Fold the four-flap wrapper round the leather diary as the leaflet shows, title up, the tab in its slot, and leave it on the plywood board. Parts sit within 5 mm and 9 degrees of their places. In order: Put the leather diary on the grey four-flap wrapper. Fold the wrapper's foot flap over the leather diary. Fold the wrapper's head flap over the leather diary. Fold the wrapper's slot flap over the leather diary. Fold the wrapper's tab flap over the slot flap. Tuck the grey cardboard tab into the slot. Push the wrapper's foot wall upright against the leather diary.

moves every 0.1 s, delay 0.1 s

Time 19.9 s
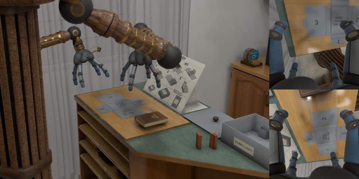C521 R508679753499600500411500546195t500390679i609500679m500609679r391500679e536613652 L437691797532594488588466468195t500610679i610500679m500390679r390500679e324636753

R500504499
R500500499 L499500499
hold
hold
hold
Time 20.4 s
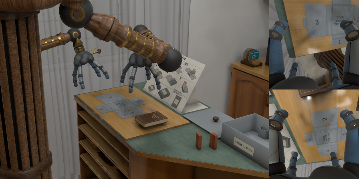C521 R508681753499600500411500546195t500390679i609500679m500609679r391500679e536616652 L437692797532594489588466468195t500610679i610500679m500390679r390500679e324640753

R503498487500504500500t500502500i498500500m500498500r502500500 L495499487500499500500
R507496473500508500500t500508500i492500500m500492500r508500500 L491497474500498500500
R510495462500511500500t500510500i491500500m500491500r509500500 L488495463500497500500
R511497456500514500500t500506502i490500503m500490503r510500503 L486494458500496500500e487519474
R512501454500514500500t500498500i500500499m500500499r500500499 L485495456500496500500e488520471
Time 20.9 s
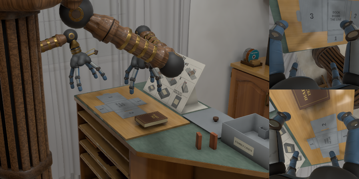C521 R512679740500600500418500558182t500399679i601500679m500601679r399500679e538619642 L433691785533594490589465472195t500610679i610500679m500390679r390500679e319645747

R513506455499514500500t500500499i498500499m500498499r502500499 L485496457499497501500e489518472
R512513457499514500500i500500498m500500498r500500498 L485496457499497501500
R511519459499514500500t500504499i499500499m500499499r501500499 L485496457499497501500
R510525463499514500500t500510502i485500502m500485502r515500502 L485496457499497501500
R509530468499514500500t500502500i499500500m500499500r501500500e486514469 L485496457499496501500e481502486
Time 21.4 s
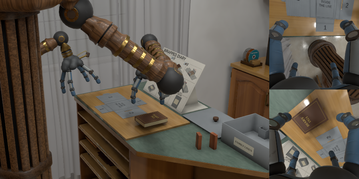C521 R519686716500600501437499578176t500402679i598500679m500598679r402500679e534628615 L425688761534594493591465478195t500610679i610500679m500390679r390500679e311656729

R506530476499512500500i503500500m500503500r497500500 L484496457499496501500e478498491
R503526485499509500500i507500499m500507499r493500499 L484497460499497501500e482500487
R501515493499505499500 L490498476e492501491
R499504498 L496500492
hold
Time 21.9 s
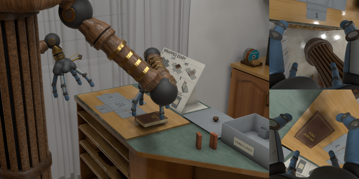C521 R521699707500600500451500587175t500403679i597500679m500597679r403500679e528634603 L419686743534594495592465484195t500610679i610500679m500390679r390500679e301657720

R499499500
hold
hold
R498498499
R497498499 L497500499
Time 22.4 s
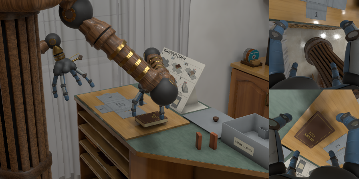C521 R521699707500600500451500587175t500403679i597500679m500597679r403500679e528634603 L419687743534594494593466484195t500610679i610500679m500390679r390500679e301657720

R498498499
hold
hold
R500512500500501500500t500504500i499500500m500499500r501500500
R500525501t500507500i496500500m500496500r504500500
R500525500m500496500r504500500
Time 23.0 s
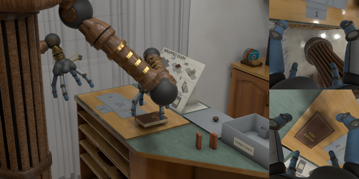C521 R521701707500600500452500588174t500404679i597500679m500597679r403500679e527635603 L418687743534594494593466483195t500610679i610500679m500390679r390500679e301657720

R500518500t500502500i496500500m500496500r504500500
R499512500i495500500m500495500r505500500
R498507499t500501500r505500500
Rt500502500i495500500m500495500r505500500
R499500499t500503500i495500500m500495500r505500500
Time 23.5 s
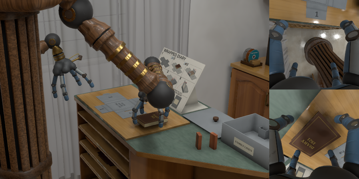C521 R522711707500600500452500588162t500409679i590500679m500591679r410500679e525638603 L418687743534594494593466484195t500610679i610500679m500390679r390500679e301657720

Rt500503500i495500500m500495500r505500500
Rt500503500i495500500m500495500r505500500
Rt500503500i495500500m500495500r505500500
Rt500503500i495500500m500495500r505500500
R499499500t500504500i495500500m500495500r505500500
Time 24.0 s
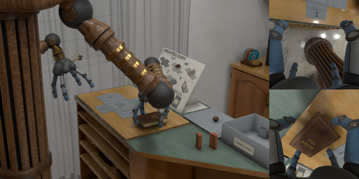C521 R522711707500600500452500588150t500414679i583500679m500583679r417500679e524638603 L418687743534594494593466484195t500610679i610500679m500390679r390500679e301657720

Rt500504500i495500500m500495500r505500500
R499499500t500504500i495500500m500495500r505500500
Rt500504500i495500500m500495500r499500500
Rt500504500i499500500m500495500r499500500
Rt500504500i501500500m500495500
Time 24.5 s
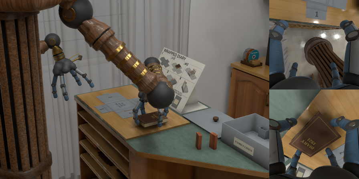C521 R522711707500600500452500588137t500420679i578500679m500576679r421500679e525638603 L418687743534594494593466484195t500610679i610500679m500390679r390500679e301657720

Rt500504500i501500500m500495500
Rt500504500m500495500
Rt500505500m500495500
Rt500505500m500495500 Lt500496502i498500501m500502501r502500501
Rt500504500m500495500 Lt500467511i486499506m500514506r514499506
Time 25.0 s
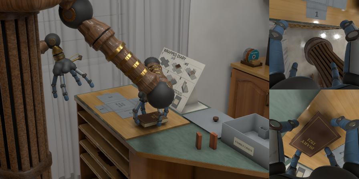C521 R522711707500600500452500588123t500426679i579500679m500569679r420500679e525638603 L418687743534594494593466484195t500610679i610500679m500390679r390500679e301657720

Rt500505500m500495500 Lt500428511i460497512m500541512r541498512
Rt500505500m500495500 Lt500399495i436495510m499564511r564497510
Rt500505500m500495500 Lt500397469i440496505m499560505r560497505
Rt500505500m500495500 Lt500435470i463498500m499537500r537498500
Rt500505500m500495500 Li485499499r515499499
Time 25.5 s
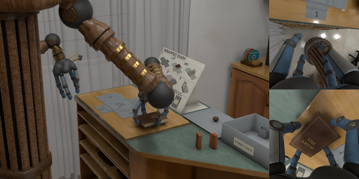C521 R522711707500600500452500588108t500434679i579500679m500562679r420500679e525638603 L418687743534594494593466484034t500501680i553495692m499447692r448497692e301657720

Rt500505500m500495500 Lt500494496i495500499m500506499r505500499
Rt500505500m500495500 Lt500505504i493501493m500508493r507501493
Rt500505500m500500499 Lt500515511i490503475m501510475r509503475
Rt500501500i498500500m500498499r502500500 Lt500520513i495504454m501505454r505503454
Rt500502499i494500500m500494499r506500500 Lt500517511i506504453m501495452r494502453
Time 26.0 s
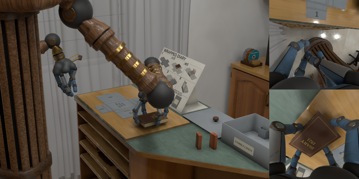C521 R522711707500600500452500588097t500440679i579500679m500557679r420500679e524638603 L418687743534594494593466484000t500479666i527496681m499472682r473498681e301657720

Lt500520513i510502472m501500464r491501472
Rt500503499m500493499 Lt500511506m500498481r493501491
Rt500503500m500494499 Lt500506503i504500496m500497494r496500496
Li502500496r497500496
Rt500506499i491501500m500490498r510501500
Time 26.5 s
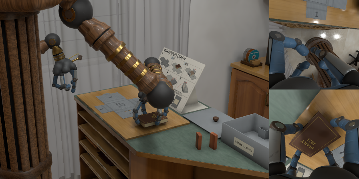C521 R522711707500600500452500588096t500441678i577500679m500557679r421500679e524638603 L418687743534594494593466484011t500497677i533500635m500467633r467500635e301657720

Rt500517496i474501498m500475493r526501498 Lt500512504m500506502
Rt500527492i460501493m500462486r541501494 Lt500512504m500506502
Rt500527491i458500491m500460484r543500492 Lt500512504m500506502
Lt500512503m500506502
Lt500512503m500506502
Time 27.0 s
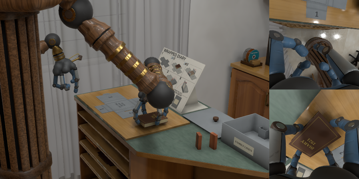C521 R522711707500600500452500588093t500443678i576500679m500556679r423500679e524638603 L418687743534594494593466484020t500511682i534500632m500471635r465500632e301657720

Lt500512503m500506501
Rm500460485 Lt500512502m500506501
Lt500512502m500506501
Lt500512501m500506501
Lt500512501m500506501
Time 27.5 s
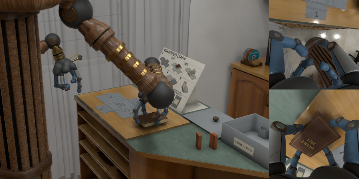C521 R522711707500600500452500588093t500443678i575500679m500555678r423500679e524638603 L418687743534594494593466484031t500531687i534500632m500480637r465500632e301657720

Lt500512500m500506501
Lt500512500m500506501
Lt500512499m500506500
R499496500 L498499495t500512499m500506500
R499490500 L494498484500499500500t500512498m500506500
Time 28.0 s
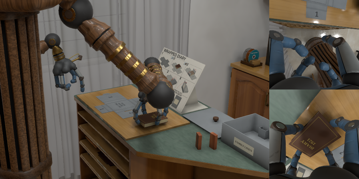C521 R522711707500600500452500588093t500443678i575500679m500555678r423500679e524638603 L418687743534594494593466484041t500550687i534500632m500489639r465500632e301657720

R497483502 L492497479500498500500t500512498m500506500
R493478507 L494497487t500512498m500506500e496501494
R487478516i459501492r542501492 Lt500511497m500506500
R480482528 Lt500511497m500506500
R475487537 Lt500511496m500506499
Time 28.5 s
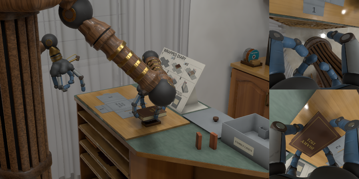C521 R519702711500600500452500588093t500443678i575500679m500555678r423500679e526637607 L416686737534594495593466485051t500569684i534500632m500498640r465500632e298657717

R473491539 Lt500510496m500506499
R472493538 Lm500506499
R472495538501500500500e497499543 Lm500506499
R472497538e496497543 Lm500506499
R473498538 Lt500501500m500506499
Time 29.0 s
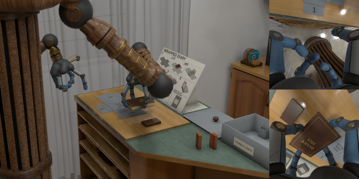C521 R505698733500600499452501588093t500443678i575500679m500556679r423500679e526637631 L416686737534594495593466485055t500582679i534500632m500507639r465500632e298657717

R473498538 L499500499m500505500
R473499539 Lm500503502
R473500539 Lm500501503
R473500538e488492542 Lm500499505
R475500536e488491539 Lm500499505
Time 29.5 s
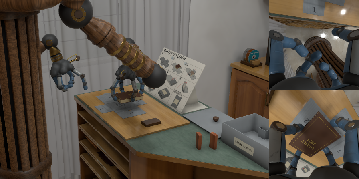C521 R490699755500600499452501588093t500443678i575500679m500556679r423500679e520636656 L416686737534594495593466485050t500583679i534500632m500513641r465500632e298657717

R479500531e487492533 Lm500499505
R485500522 Lm500499505
R493499509 Lm500498505
R499498501 Lm500498505
Lm500498505
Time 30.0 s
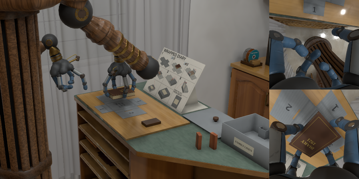C521 R480699769500600499452501588093t500443678i575500679m500556679r423500679e514632671 L416686737534594494593466485052t500583679i534500632m500512649r465500632e298657717

Lm500498505
Lm500498505
Lm500498504
R501499499 L500500500m500498504
L501500499t500501500m500498504
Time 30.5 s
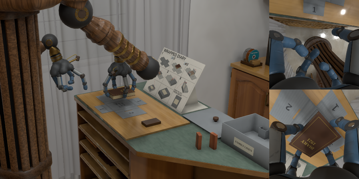C521 R480699769500600500452500588093t500443678i575500679m500556679r423500679e514632671 L416686737534594495593466485055t500583679i534500632m500508657r465500632e298657717

Lm500498504
L500499499t500501500m500497504
Lm500497504
R500499499 Lm500497504
R500504498 Lm500498504
R500510498 Lm500498504
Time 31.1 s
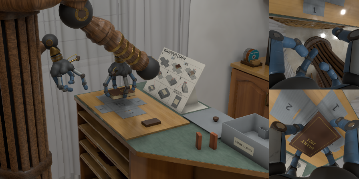C521 R480700769500600500452500588093t500443678i575500679m500556679r423500679e515632671 L416686737534594495593466485061t500584679i534500632m500504664r465500632e298657718

R500516498 Lm500497504
R499519498t500526492i459502492r542502492 Lm500497504
R499518498 Lm500496504
R500515498 Lm500496504
R500512498 Lm500496504
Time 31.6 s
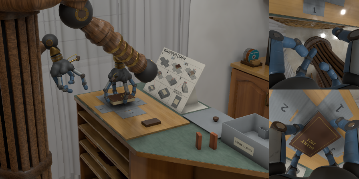C521 R480709769500600500452500588093t500443678i575500679m500556679r423500679e512635669 L416686737534594495593466485066t500584679i534500632m500499671r465500632e298657718

R499510499 Lm500496504
R499507499 Lm500496503
R499504499 Lm500496503
R500501499 Lm500496503
hold
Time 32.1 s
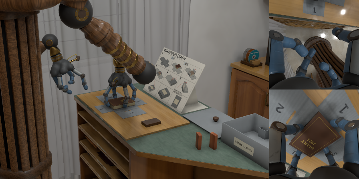C521 R480715769500600500452500588093t500443678i575500679m500556679r423500679e510637669 L416686737534594495593466485072t500584679i534500632m500493676r465500632e298657718

hold
R500499499t500518495i465502494m500468491r536502495
Rt500509498i485501499m500485497r515501499
Rt500499500i500500501m500499500r500500501
Rt500499500i501500500m500501500r499500500
Rt500499500i501500500m500501500r499500500
Rt500498500i501500500m500501500r499500500
Rt500495500i504500500m500504500r496500500
Rt500484500i510500500m500517499r490500500
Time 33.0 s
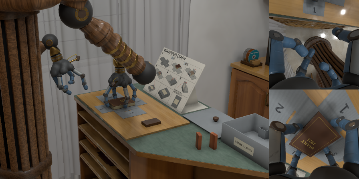C521 R480715769500600500452500588099t500440679i578500679m500559679r420500679e510637669 L416686737534594495593466485074t500584679i534500632m500490678r465500632e298657718

Rt500480500i514500499m500523499r486500499
Rt500480500i516500500m500523500r484500500
Rt500484500i517500500m500520500r487500500
Rt500482500i517500500m500518500r489500501
Rt500483500m500518500r491500500
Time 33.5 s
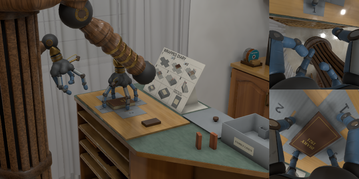C521 R480715769500600500452500588157t500412679i601500679m500589679r399500679e510637669 L416686737534594495593466485074t500584679i534500632m500490678r465500632e298657718

R500494499t500483500m500518500r493500500e503495503
R500483499t500492501e506493504
R500472499t500497501e507491504
R499463498t500497500e508489505
R500466499t500497499e507489506
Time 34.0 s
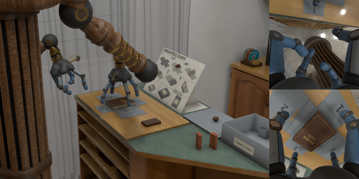C521 R480706769500600500452500588195t500393680i609500679m500610679r390500679e513635669 L416686737534594494593466485074t500584679i534500632m500490678r465500632e298657718

R500483499
R499496499
hold
hold
Rt500505503i497500501m500497501r503500501
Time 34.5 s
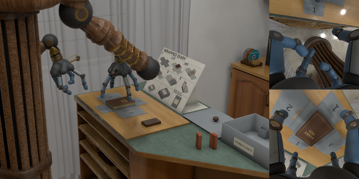C521 R480699769500600500452500588195t500390679i609500679m500610679r390500679e515632670 L416686737534594495593466485074t500584679i534500632m500490678r465500632e298657718

Rt500536511i482501507m500486506r514500506
Rt500576510i456503512m499461512r539502512
Rt500603493i430504508m499436510r564503510
Rt500603466i436504502m499438504r562503504
Rt500564469i461502498m500461500r539501500
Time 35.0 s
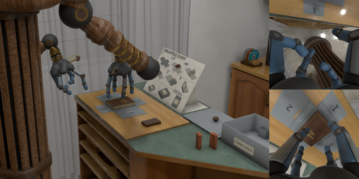C521 R480699769500600500452500588057t500485685i556504691m499562692r438503692e515632670 L416686737534594495593466485074t500584679i534500632m500490678r465500632e298657718

Ri485501499
Rt500502499i501500500m500499500r501500500
Rt500495504i495499493m500494493r505499493
Rt500484512i496496475m501491474r508498474
Rt500481513i497495453m501492452r505497452
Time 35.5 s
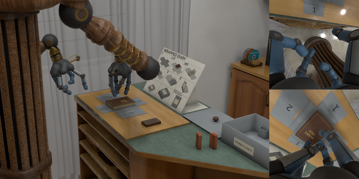C521 R480699769500600500452500588000t500524664i527505685m499532687r468503686e515632670 L416686737534594495593466485074t500584679i534500632m500490678r465500632e298657718

Rt500475515i508496453m501503451r494498452
Rt500475515i512499471m501499461r491499473
Rt500490505i509500490m500504487
Ri505500497m500504496r496500496
hold
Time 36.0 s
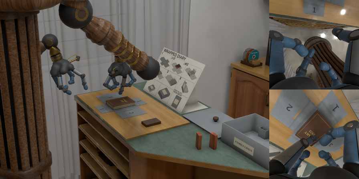C521 R480699769500600500452500588013t500500679i533500634m500533634r468500636e515632670 L416686737534594495593466485074t500584679i534500632m500490678r465500632e298657718

R502500499501499501500 L502501500
R506500498503495503500 L508504501
R510501496505492506500 L514507503
R514503495507490508500 L517510505
R515504495508488508500 L519511506e519507500
